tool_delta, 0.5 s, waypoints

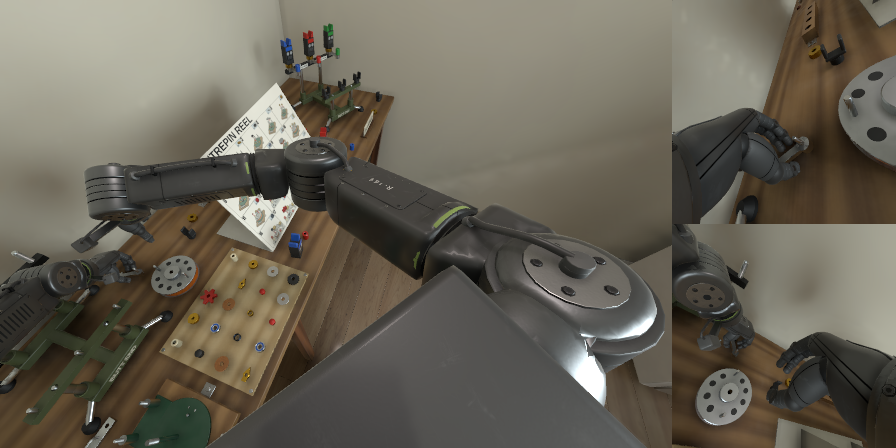R -409 446 292, -3 100 0, -82 -3 56, 30, tips 13 18 104, 20 61 105, 5 61 105, -8 34 55, -18 32 50. L -555 625 281, 0 100 0, 26 0 -97, 22, tips 13 -22 104, 20 -57 105, 5 -57 105, -8 -34 56, -18 -33 50. Base. Head -34 54. Camera 1459, 0 81 58, 100 0 0

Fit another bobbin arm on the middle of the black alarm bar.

R500500500500500500501t500500500i500500500m500500500r500500500l500500500 L501501499500500500491t500495500i500504500m500504500r500500500l500500500 B500500500 E500500
